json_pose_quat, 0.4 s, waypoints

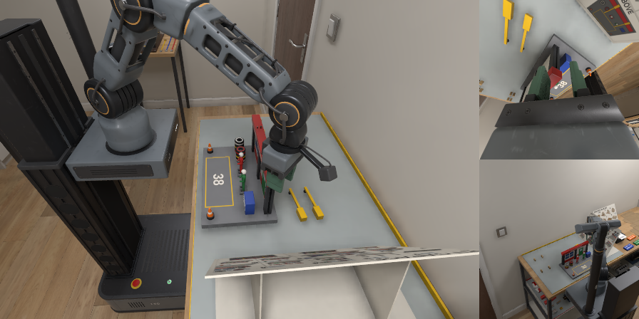R 490 -277 198, -1 0 -100, -66 -75 1, 36. Base. Camera 375 -661 609, 4 74 -67, 100 -5 1
{"arm": {"position": [0.490, -0.277, 0.198], "rotation": [0.002, 0.937, -0.351, -0.004], "gripper": 0.036}, "base": [0.000, 0.000, 0.000]}

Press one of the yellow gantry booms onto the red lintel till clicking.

{"arm": {"position": [0.564, -0.266, 0.124], "rotation": [0.000, 0.828, -0.561, 0.002]}}
